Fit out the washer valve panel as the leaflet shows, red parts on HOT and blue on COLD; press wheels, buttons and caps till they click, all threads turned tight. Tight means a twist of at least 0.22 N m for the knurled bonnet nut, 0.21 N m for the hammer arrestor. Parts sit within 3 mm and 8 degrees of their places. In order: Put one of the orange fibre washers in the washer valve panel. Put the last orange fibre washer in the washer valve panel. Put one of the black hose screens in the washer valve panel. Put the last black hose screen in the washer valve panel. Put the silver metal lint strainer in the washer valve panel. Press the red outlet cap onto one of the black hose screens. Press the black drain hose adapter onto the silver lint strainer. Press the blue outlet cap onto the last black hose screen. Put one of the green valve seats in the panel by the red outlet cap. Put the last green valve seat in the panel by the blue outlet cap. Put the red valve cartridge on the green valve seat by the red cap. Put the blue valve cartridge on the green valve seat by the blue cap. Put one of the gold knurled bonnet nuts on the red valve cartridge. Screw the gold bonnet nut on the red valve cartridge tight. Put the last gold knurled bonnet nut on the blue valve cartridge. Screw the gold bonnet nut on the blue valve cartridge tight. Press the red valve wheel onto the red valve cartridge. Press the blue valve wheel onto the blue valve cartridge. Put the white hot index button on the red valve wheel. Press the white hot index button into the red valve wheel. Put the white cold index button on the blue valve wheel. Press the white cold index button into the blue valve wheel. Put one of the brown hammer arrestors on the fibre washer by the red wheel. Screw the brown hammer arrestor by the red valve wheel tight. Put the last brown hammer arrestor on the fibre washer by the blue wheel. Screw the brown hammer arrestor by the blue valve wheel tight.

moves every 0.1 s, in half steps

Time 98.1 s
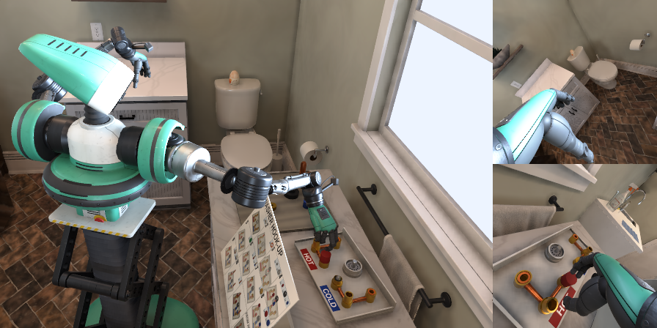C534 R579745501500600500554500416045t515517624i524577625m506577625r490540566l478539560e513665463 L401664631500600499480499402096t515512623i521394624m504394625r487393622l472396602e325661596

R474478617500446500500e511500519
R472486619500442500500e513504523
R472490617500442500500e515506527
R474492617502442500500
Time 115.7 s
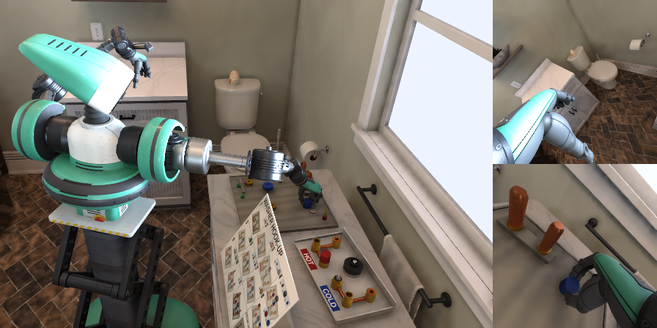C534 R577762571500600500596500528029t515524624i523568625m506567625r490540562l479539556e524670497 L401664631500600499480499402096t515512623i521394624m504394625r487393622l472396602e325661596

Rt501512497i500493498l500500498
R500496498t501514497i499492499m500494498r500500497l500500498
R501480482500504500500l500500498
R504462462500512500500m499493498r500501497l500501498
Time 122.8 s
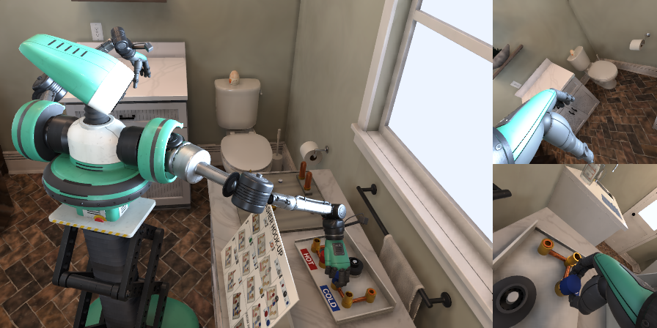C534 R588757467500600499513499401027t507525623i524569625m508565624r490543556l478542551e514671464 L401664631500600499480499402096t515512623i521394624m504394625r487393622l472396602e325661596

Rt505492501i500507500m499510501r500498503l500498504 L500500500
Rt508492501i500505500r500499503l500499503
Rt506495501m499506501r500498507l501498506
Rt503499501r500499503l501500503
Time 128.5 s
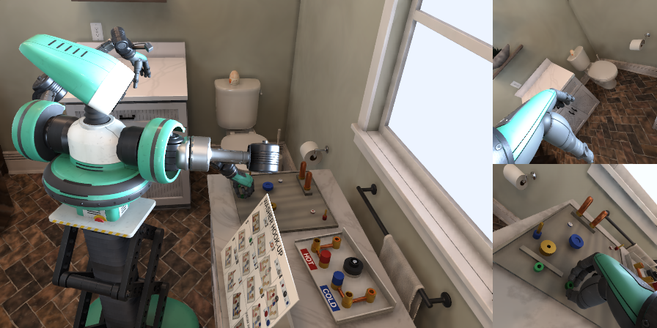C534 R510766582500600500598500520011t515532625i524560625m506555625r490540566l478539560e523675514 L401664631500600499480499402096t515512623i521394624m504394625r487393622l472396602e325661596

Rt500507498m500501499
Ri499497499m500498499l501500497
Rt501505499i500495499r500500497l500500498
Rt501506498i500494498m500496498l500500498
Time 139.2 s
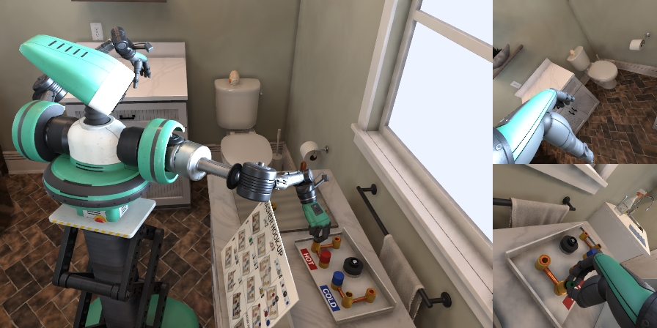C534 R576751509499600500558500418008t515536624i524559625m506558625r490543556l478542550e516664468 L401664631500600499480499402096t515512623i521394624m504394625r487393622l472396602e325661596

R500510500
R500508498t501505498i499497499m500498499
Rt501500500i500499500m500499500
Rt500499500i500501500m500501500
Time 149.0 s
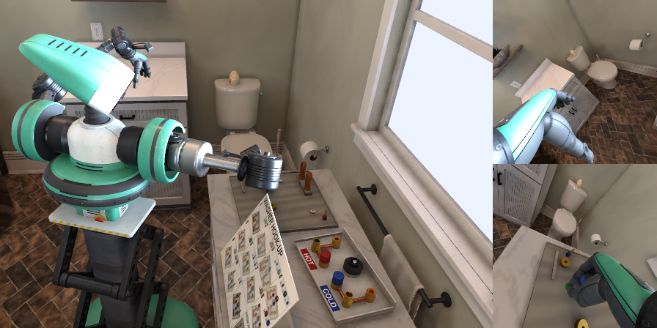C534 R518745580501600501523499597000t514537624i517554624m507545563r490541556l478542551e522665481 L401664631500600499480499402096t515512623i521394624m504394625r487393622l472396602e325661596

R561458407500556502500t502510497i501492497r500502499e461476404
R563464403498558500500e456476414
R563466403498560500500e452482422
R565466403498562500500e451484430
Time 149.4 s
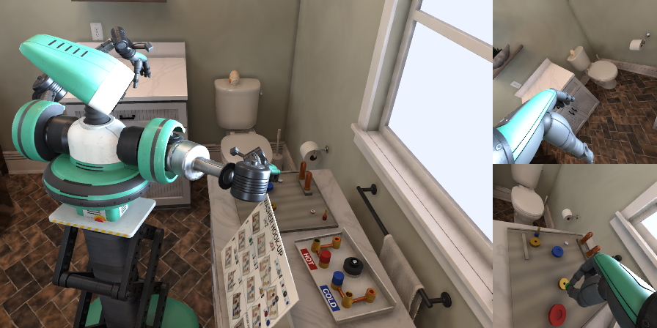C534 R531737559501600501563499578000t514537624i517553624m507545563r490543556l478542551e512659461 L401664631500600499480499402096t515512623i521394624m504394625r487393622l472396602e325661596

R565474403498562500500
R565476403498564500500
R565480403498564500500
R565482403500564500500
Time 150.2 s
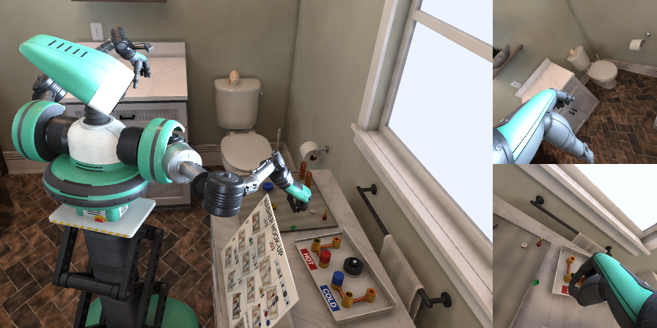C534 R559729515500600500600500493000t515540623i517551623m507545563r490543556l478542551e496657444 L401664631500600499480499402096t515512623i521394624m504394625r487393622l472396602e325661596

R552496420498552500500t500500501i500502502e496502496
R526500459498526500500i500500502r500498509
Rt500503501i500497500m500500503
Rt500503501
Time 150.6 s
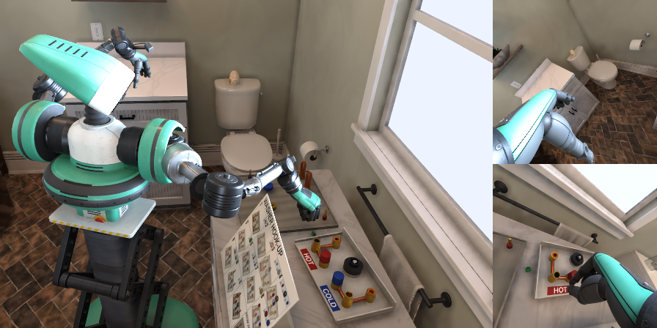C534 R564729507500600500597500475000t515540625i516553626m506544574r490540566l479539560e495657444 L401664631500600499480499402096t515512623i521394624m504394625r487393622l472396602e325661596

R500498500500500500500t500501500i500497499
Rt501506498i502492498m500500499r500500499l500500499
R500500500t501504498i501493498m500500497r500500497l500500497
hold
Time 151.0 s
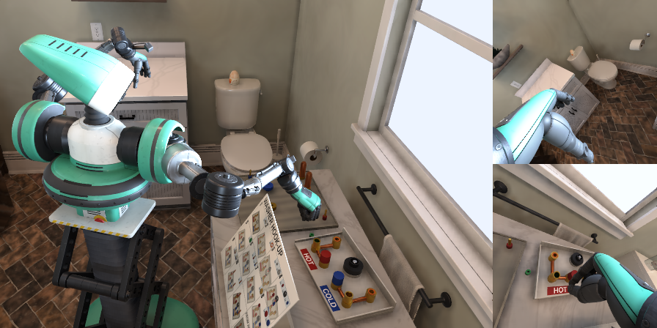C534 R564729507500600500597500475000t515540625i517551626m506544572r490540564l479539558e495657444 L401664631500600499480499402096t515512623i521394624m504394625r487393622l472396602e325661596

Rt500503499i500497499
Rt500493502i500509502m500499509
Rt500477503i502532503m499510533r500500501l501500500
Rt499464502i505547500m499538550r500500502l501500501
Rt501464499i504540498m500554543l500500502
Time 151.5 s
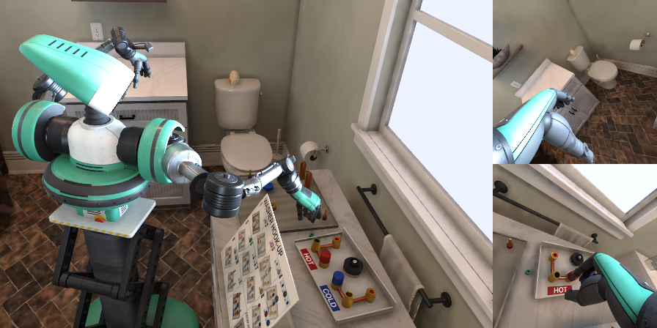C534 R564729507500600500597500475030t515521628i518579629m505552604r490540564l479539557e495657444 L401664631500600499480499402096t515512623i521394624m504394625r487393622l472396602e325661596

Rt501469496i505521497m501554521r500500502
Rt501480495i503512497m501526504
Rt500488497m501514499l500500501
hold
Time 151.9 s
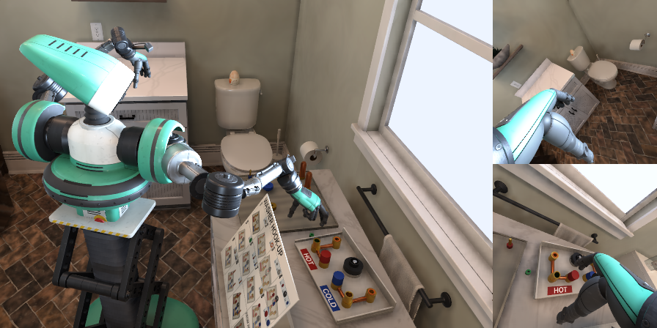C534 R564729507500600500597500475096t516490623i523604625m506602625r490540566l479539559e495657444 L401664631500600499480499402096t515512623i521394624m504394625r487393622l472396602e325661596

hold
Rm500502500
hold
R500496500t500505501i501492501m500494500
R502488502500498500500t500510501i501487501m500488500
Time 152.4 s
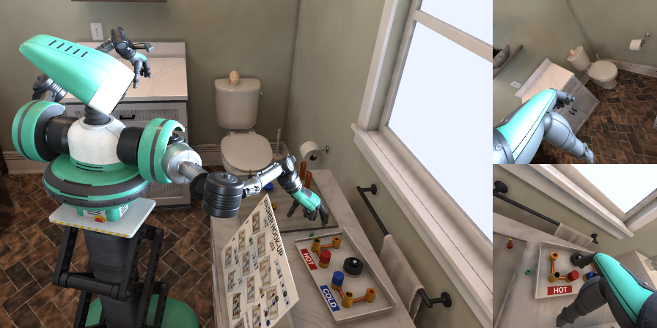C534 R564729507500600500597500475096t515489623i523604625m506605625r490540566l478539560e495657444 L401664631500600499480499402096t515512623i521394624m504394625r487393622l472396602e325661596

R508484508500494500500t500511501i500486500m500487500
R515484519500490500500t500513500i500489500m500487500
R519492527500484500500t500512500i500488500m500488500
R520504533500478500500t500513500i500487500m500488500
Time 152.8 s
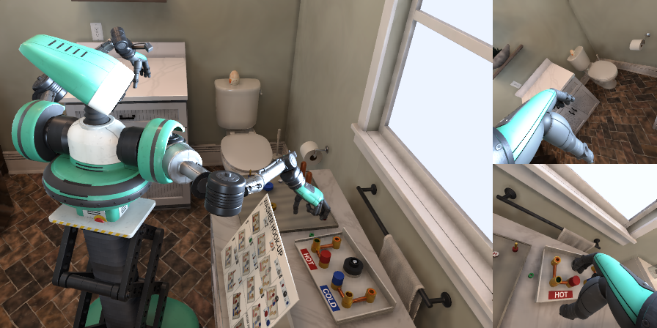C534 R567726511500600500599500483069t515504624i524587625m506588625r490540566l478539560e497657445 L401664631500600499480499402096t515512623i521394624m504394625r487393622l472396602e325661596

R518514535500476500500t500514500i500488500m500488500
R518522535500474500500t500512500i500488500m500488500
R518528535500472498500t500510500i500493500m500488500
R516532533500470498500t500509500i500495500m500495500
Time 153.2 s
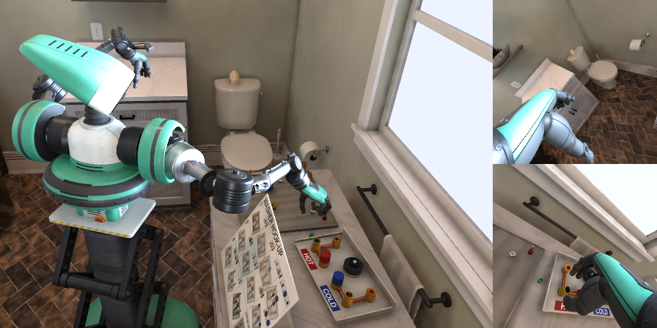C534 R571731519500600500600500503039t515519624i524572625m506574625r490540566l478539560e501658449 L401664631500600499480499402096t515512623i521394624m504394625r487393622l472396602e325661596

R515534529500470500500t500502500i500497500m500495500
R513536525500470500500t500503500i500497500e515512515
R513538523502470498500t500500499i500499500m500499500
R511540523502468498500t500506499i500497499m500498499r500501499l500500499
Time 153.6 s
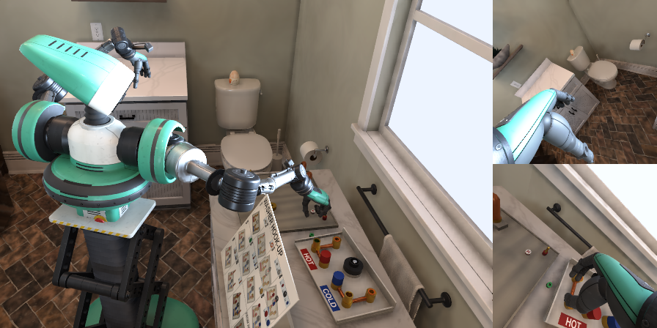C534 R574739525501600500597500526031t515523624i524569625m506569625r490540566l478539560e505660453 L401664631500600499480499402096t515512623i521394624m504394625r487393622l472396602e325661596

R509542518500470500500t500502500i500499500m500499500r500501500l501500500
R507544514500472500500t500503500i500498500m500498500
R506544510500472500500t500505499i499497499m500497499r500500498l500501498
R504542508500474500500t500500501i500501500m500500501r500499500l500500501
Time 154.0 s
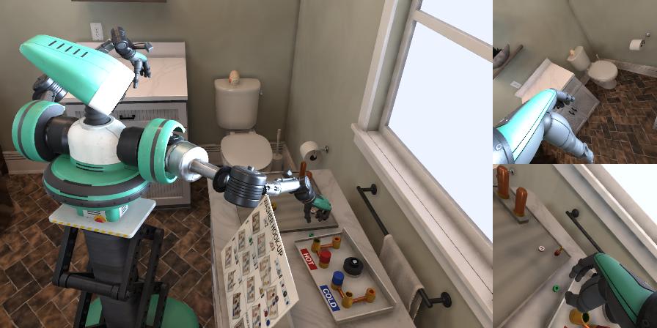C534 R576749528500600499588500547025t515527624i524566625m506567625r490541565l479539559e509660457 L401664631500600499480499402096t515512623i521394624m504394625r487393622l472396602e325661596

R504540506500476500500m500501501l500500501
R504536504500480500500t500497501m500502501
R502532502500484500500r500500501
R500526502502488498500
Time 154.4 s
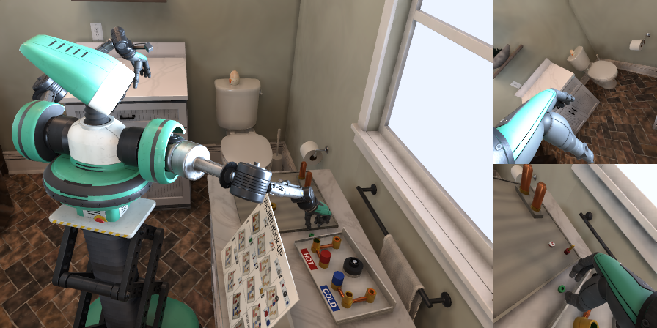C534 R577757530500600499580500560028t515526625i524568625m506568626r490540566l479539560e513660462 L401664631500600499480499402096t515512623i521394624m504394625r487393622l472396602e325661596

R500522500502492498500
R500520500500494500500
R500516498
hold
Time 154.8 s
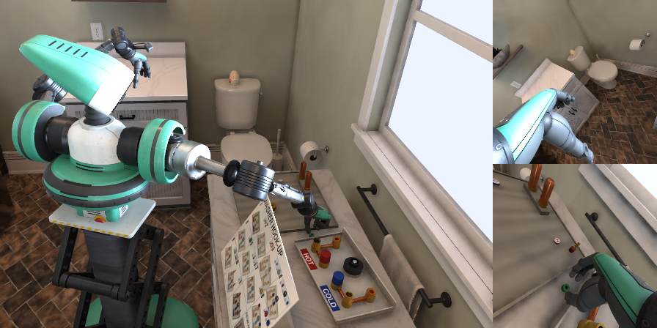C534 R577762530501600500577500564028t515525625i524568625m506568625r490540566l479539560e514661465 L401664631500600499480499402096t515512623i521394624m504394625r487393622l472396602e325661596

hold
hold
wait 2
R500512500e502510502
R502526498t500503500i500498500m500497500e506514508
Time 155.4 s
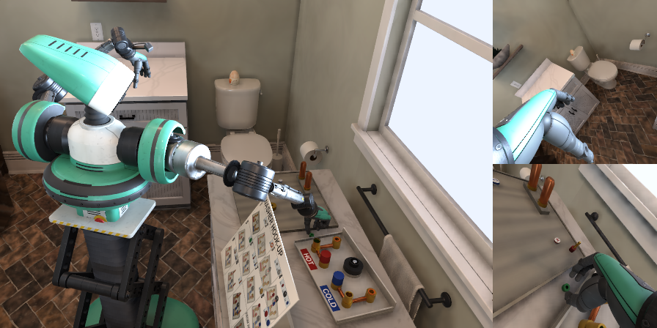C534 R577763530501600500577500564028t515525625i524568625m506568625r490540566l479539560e514662465 L401664631500600499480499402096t515512623i521394624m504394625r487393622l472396602e325661596

R502528498t500504499i500499500m500498499l500500499e506514508
R500522500t500508499i500497500m500496499r500501498l500500498
Rt500501500i500501500m500499500r500501500l500500499
Rt500503500i500499500m500498500r500500499
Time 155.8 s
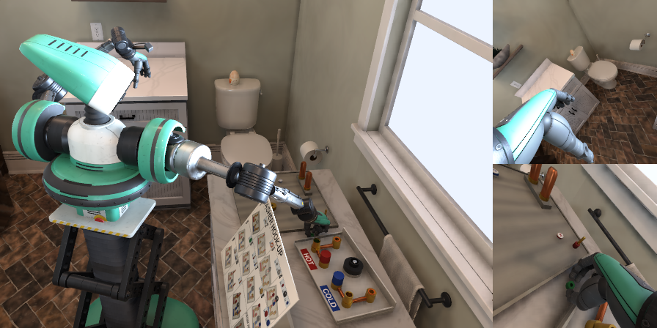C534 R577768529501600500577500564020t515531624i524566625m506565625r490540565l479539559e515664466 L401664631500600499480499402096t515512623i521394624m504394625r487393622l472396602e325661596

Rt500497500i500499500m500500501r500500501l500500501
Rt500503500i500496500m500496500
R500500500i500496500m500496500
Ri500496500m500495500
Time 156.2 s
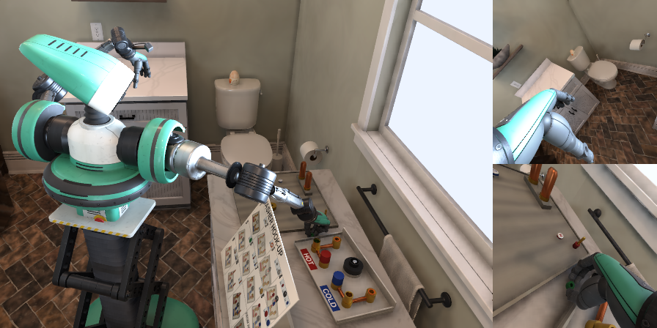C534 R577768529501600500577500564015t515533624i524563625m506562625r490540566l478539560e515664466 L401664631500600499480499402096t515512623i521394624m504394625r487393622l472396602e325661596

Rt500503500i500496500m500495500
Rt500503500i500496500m500495500
Rt500503500i500495500m500495500
Rt500499500i500497500m500499500
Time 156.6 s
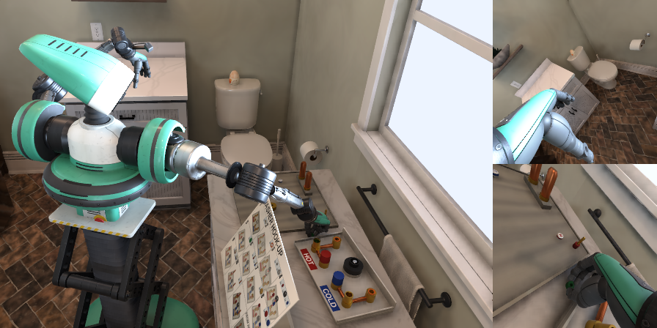C534 R577768529501600500577499564010t515534625i524559626m506557626r490540566l478539560e515664466 L401664631500600499480499402096t515512623i521394624m504394625r487393622l472396602e325661596

Rt500504499i499499499m500499499
Rt501509497i499498499m500497498r500500497l501500498
Rt501513496i499497498m500495497
Rt501511497i499495499r500500497l501500497
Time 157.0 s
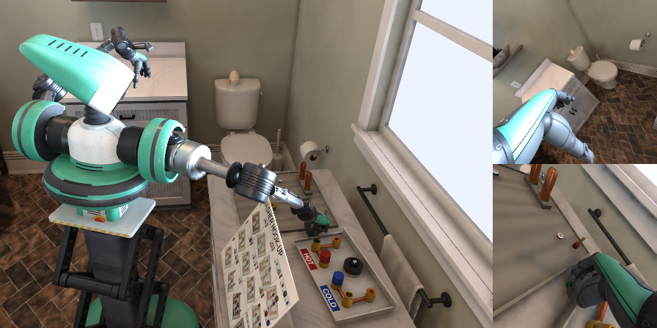C534 R577768529501600500577500564008t516536624i524559625m506557625r490540564l479539558e515664466 L401664631500600499480499402096t515512623i521394624m504394625r487393622l472396602e325661596

Ri499494498r500500497l501500497
Rr500500497
Rr500500497l500500498
Rr500500497l500500498
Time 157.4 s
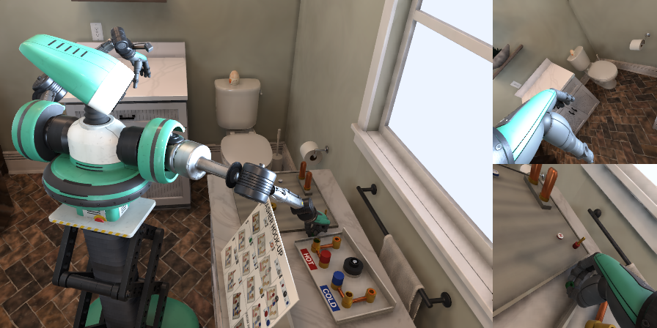C534 R577767529501600500577499564007t516536624i524559625m506556625r490540560l479539555e515664466 L401664631500600499480499402096t515512623i521394624m504394625r487393622l472396602e325661596

R500488498500502500500
R502464494500508500500r500501497l500501498
R505440484500522500500m500497499l500501498
R509424470500538500500t500503499m500498500
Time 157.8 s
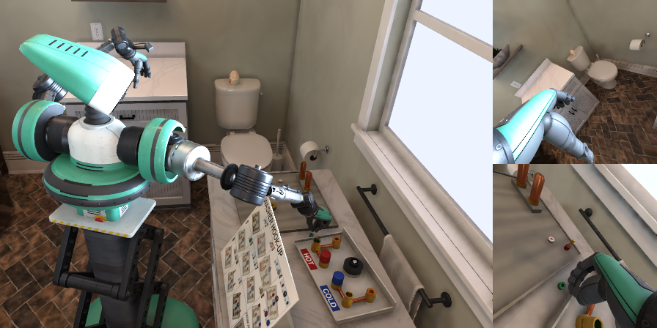C534 R578758527501600500584500554000t516543622i523555624m506553623r491541557l479540552e513663462 L401664631500600499480499402096t515512623i521394624m504394625r487393622l472396602e325661596

R514422455500548500500t499494503i501503502m500502503r500499508l500499507
R510452464500534500500t499497502i501500501m500499502
R505484488t499499502i501499501m500498501
Rt500503500i500496500
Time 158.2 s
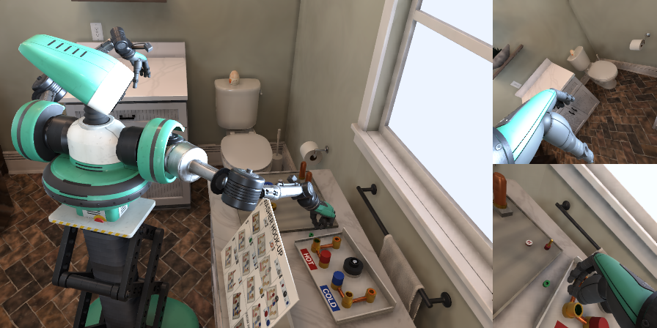C534 R579750521501600500593499537000t515540624i524555625m506552625r491540565l479539559e508661455 L401664631500600499480499402096t515512623i521394624m504394625r487393622l472396602e325661596

Rt500503500i500496500m500498500
Rt500502500i500497500m500500501
Rt500504499i499499500m500497499
R498496500t500505498i499500499r499500499l500500499
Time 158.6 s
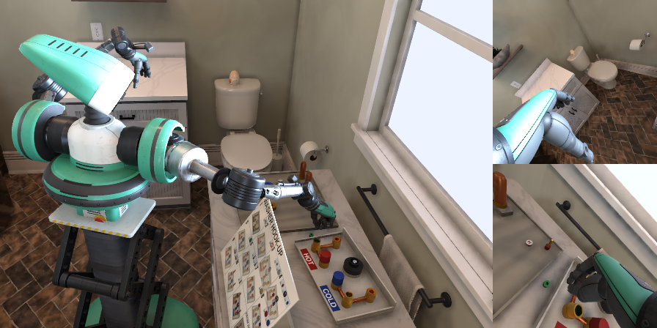C534 R580750521501600499593499537000t515542624i523552625m507551626r491540566l479539559e508661455 L401664631500600499480499402096t515512623i521394624m504394625r487393622l472396602e325661596

R498492506500498500500t500499499i500504500m500503499r499500500
R497490512500496500500t500489500i501511500m500512500l501500500
R493502520500490500500t500483501i501514501m500517500r500500501l500500501
R489518523500486500500i500512500
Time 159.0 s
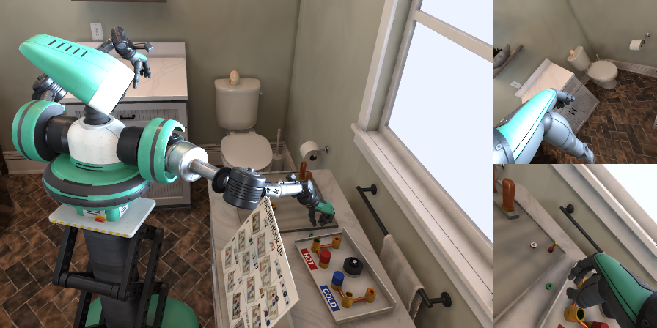C534 R578749524501600499591499542019t515531625i524564626m507564625r490540566l479539559e508661456 L401664631500600499480499402096t515512623i521394624m504394625r487393622l472396602e325661596

R491530524500484500500
R493534520500484500500t500497500
R493536516500484500500l501500500
R493532512500486500500
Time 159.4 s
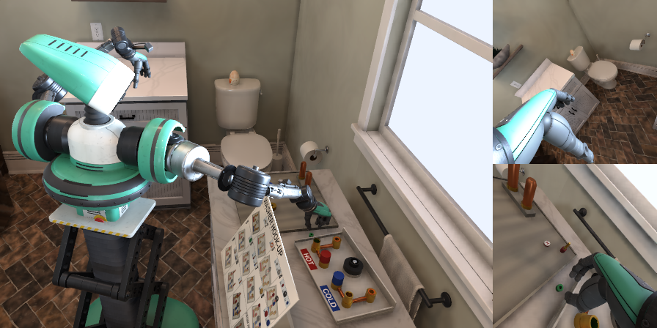C534 R577757529501600499585500553028t515525625i524568625m507568625r490540566l479539560e511662460 L401664631500600499480499402096t515512623i521394624m504394625r487393622l472396602e325661596

R496526506500490500500
R498522502500492500500
R500518502
R500512502500498500500
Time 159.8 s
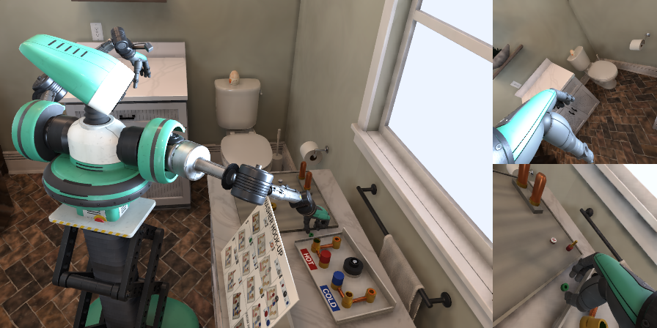C534 R576762529501600499582500557028t515525625i524568625m507568625r490540566l479539560e513663463 L401664631500600499480499402096t515512623i521394624m504394625r487393622l472396602e325661596

hold
R500500500
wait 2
R502514500
R502528500t500503500i500498500m500497500
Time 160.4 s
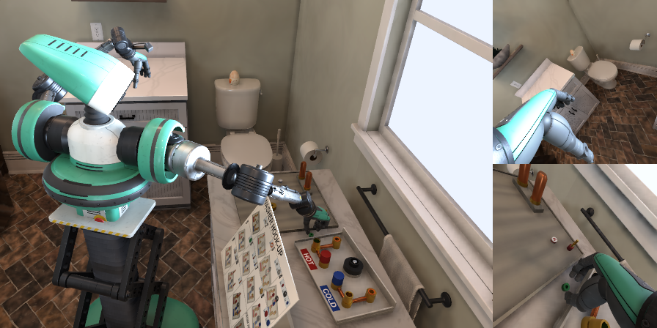C534 R577763530501600499582500557028t515525625i524568625m507568625r490540566l479539560e514664464 L401664631500600499480499402096t515512623i521394624m504394625r487393622l472396602e325661596

R502530500t500504499i500499500m500498500
R500524500t500509498i500497500m500496499r500501498l500500498
R500512500t500501500i500501500m500499500r500501500l500500499
Rt500503499i500499499m500498499
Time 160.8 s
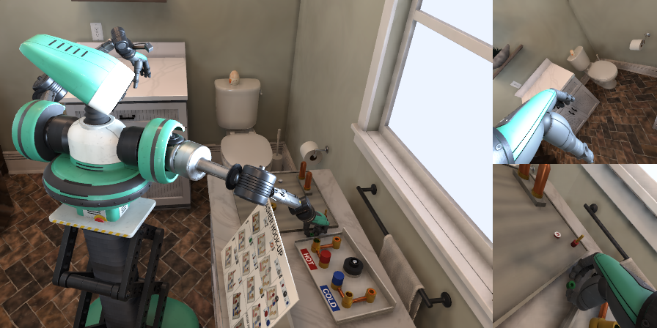C534 R577769530501600499582500557019t515532624i524566625m507565625r490540565l479539559e515666466 L401664631500600499480499402096t515512623i521394624m504394625r487393622l472396602e325661596

Rt500497501i500499500m500500501r500500501l500500501
Rt500500501m500498500
Rt500502501i500498501m500496501
Rt500504500i500496500m500495500
Rt500506500i500495500m500495500
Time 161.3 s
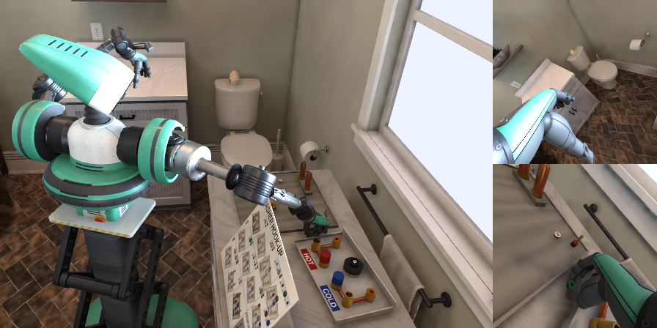C534 R577768530501600499582500557016t515532625i524564625m507561626r490541566l478539559e515666466 L401664631500600499480499402096t515512623i521394624m504394625r487393622l472396602e325661596

Rt500505500i500495500m500494500
Rt500505500i500495500m500495500
Rt500502499i500499500m500499499
Rt500507497i499498499m499498498r500500499l501500499
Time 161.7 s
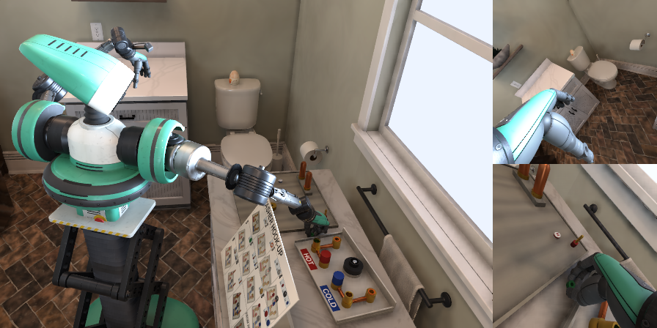C534 R577768530501600499582500557010t515534625i524560626m507558626r490541566l478539559e515666466 L401664631500600499480499402096t515512623i521394624m504394625r487393622l472396602e325661596

Rt501511496i499497498m499496497r500500497l501500497
Rt501513496i499495498m499495498
Rt501511497r500500497
Ri499494498m500495498r500500497l501500498
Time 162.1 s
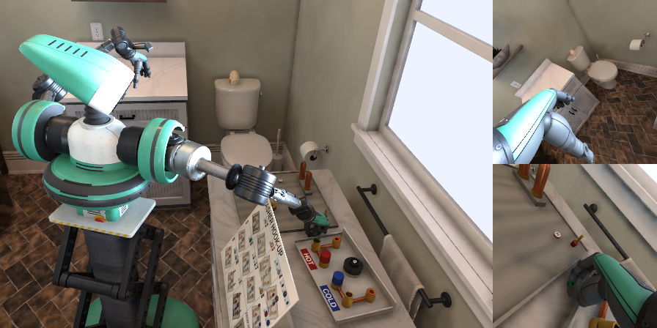C534 R577768530501600499582500557008t516537624i524561625m506558625r490540563l479539557e515666466 L401664631500600499480499402096t515512623i521394624m504394625r487393622l472396602e325661596

Rl501501498
Rr500500497l500500498
Rt500510497r500500497l500500498
R500496498
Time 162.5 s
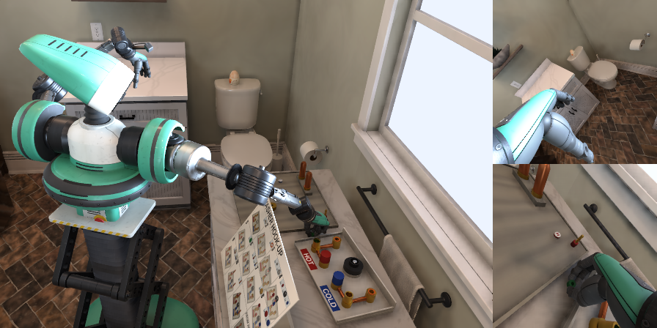C534 R577768530501600499582500557008t516536624i524561625m506558625r490540560l479539554e515666466 L401664631500600499480499402096t515512623i521394624m504394625r487393622l472396602e325661596

R500478494500504500500r500501497l500501498e489496481
R503456486500512500500
R507436472502528500500
R510426454500542500500r500501499l500501499
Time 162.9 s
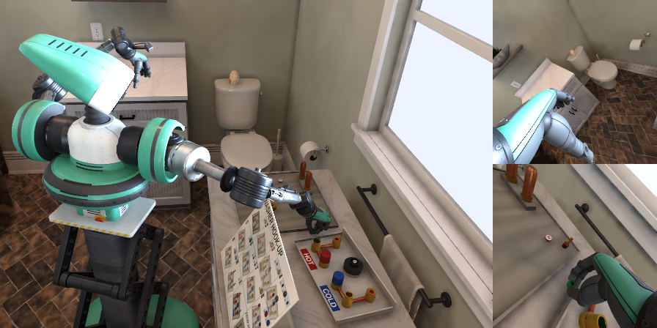C534 R578760526501600500588499548008t515536624i524561625m506558625r490541557l479540552e511664460 L401664631500600499480499402096t515512623i521394624m504394625r487393622l472396602e325661596

R513424443500552500500
R515428433500556500500
R518436427500558500500r499501499l500501499
R518446421500560502500
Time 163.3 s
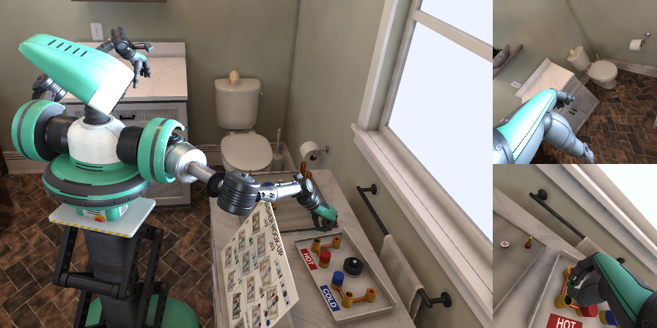C534 R581744512501600500600499508008t515536624i524561625m506558625r490542557l478541551e504662451 L401664631500600499480499402096t515512623i521394624m504394625r487393622l472396602e325661596

R518456419500562502500e481500481
R516464417498560500500e487504487
R516474415498560500500
R516480413498560500500
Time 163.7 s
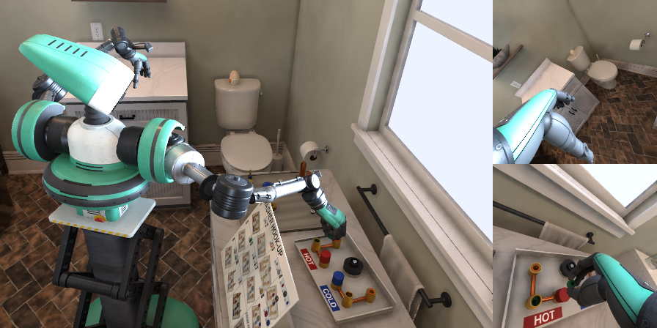C534 R584736493501600500593499463008t515536624i524561625m506558625r490542556l478542551e500662448 L401664631500600499480499402096t515512623i521394624m504394625r487393622l472396602e325661596

R516486411500560500500
R516492409500560500500
R517500407498560500500
R519508407498560500500e513512513
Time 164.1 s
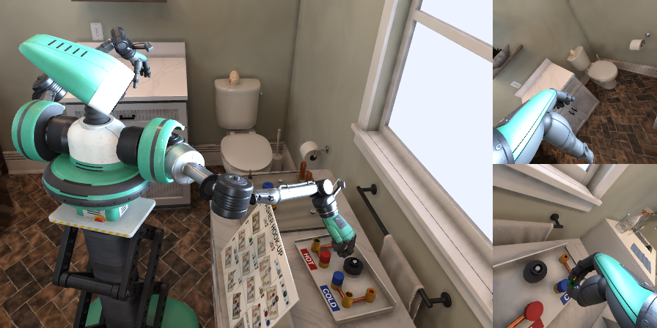C534 R588734473501600500567500426008t515536624i524561625m506558625r490542556l478542551e501662448 L401664631500600499480499402096t515512623i521394624m504394625r487393622l472396602e325661596

R520520409500558500500e519522517
R518534413500554502500
R517544431498546500500
R514552451498536500500
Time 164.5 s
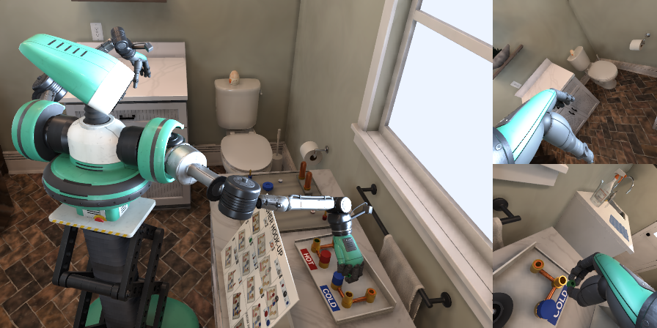C534 R592741455500600500532500405008t515536624i524561625m506558625r490542556l478542551e506666453 L401664631500600499480499402096t515512623i521394624m504394625r487393622l472396602e325661596

R509546472500522500500
R505534488
R500518496498502498500
hold
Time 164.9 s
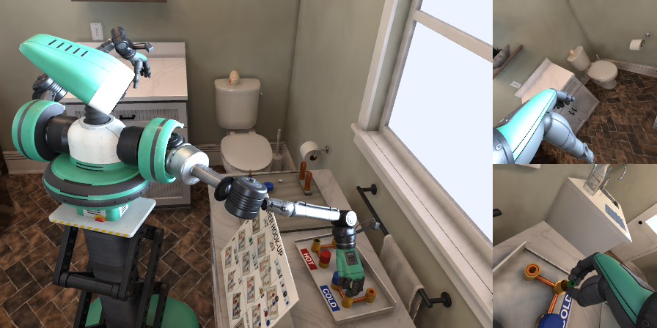C534 R593749451500600500522500402008t515536624i524560625m506558625r490542556l478542551e509670457 L401664631500600499480499402096t515512623i521394624m504394625r487393622l472396602e325661596

hold
hold
hold
R502504502
R504506502
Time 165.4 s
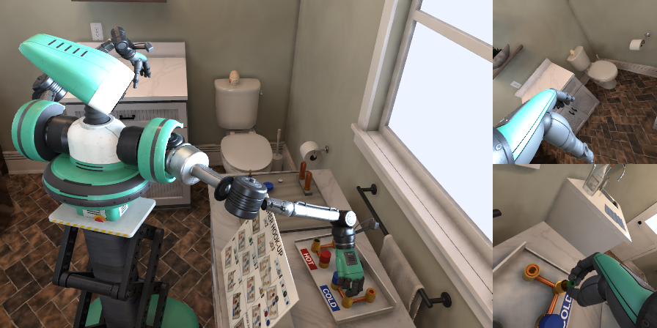C534 R593750451500600500522500402008t515536624i524560625m506558625r490542556l478542551e510670458 L401664631500600499480499402096t515512623i521394624m504394625r487393622l472396602e325661596

R504508502
R502510500
R500512500
R500510500t500509497r500501500
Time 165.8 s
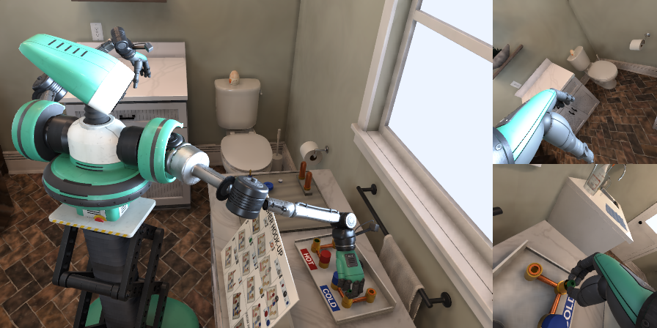C534 R594752451500600500522499402008t515536624i524560625m506558625r490542556l478542551e510671459 L401664631500600499480499402096t515512623i521394624m504394625r487393622l472396602e325661596

R500506500t500504499i499497499m500497499
Rt500499500i500501500m500501500r500499500
R500500500r500499500
Rt500499500i500502500m500502500
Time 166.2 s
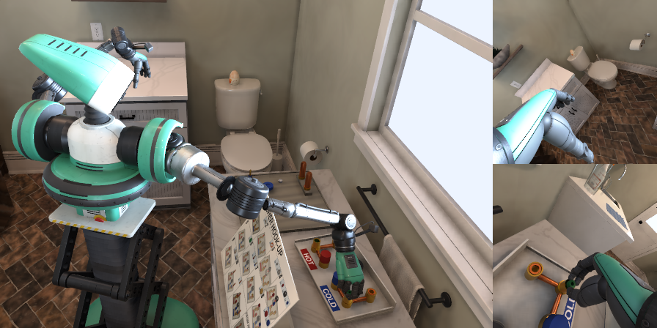C534 R594753451501600500522500402011t515535625i524562625m506559625r490542556l478542551e511671459 L401664631500600499480499402096t515512623i521394624m504394625r487393622l472396602e325661596

Rt500498500i500502500m500502500
Rt500497500i500504500m500504500
Rt500493500i500506500m500508500r500499502l500499501
Ri500504500m500506500r500499506l501498505
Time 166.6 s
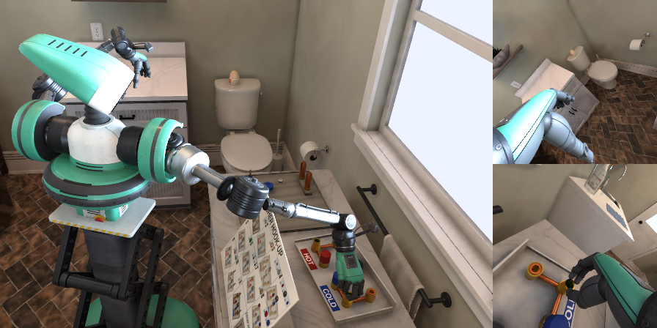C534 R594753451500600500522500402018t515531625i524566625m506563625r490542556l478542551e511671459 L401664631500600499480499402096t515512623i521394624m504394625r487393622l472396602e325661596

Rt500496500i500501500m500503500r500499505l500498504
Rl501498506
Rr500500502
Ri500499500r500500502l501499504
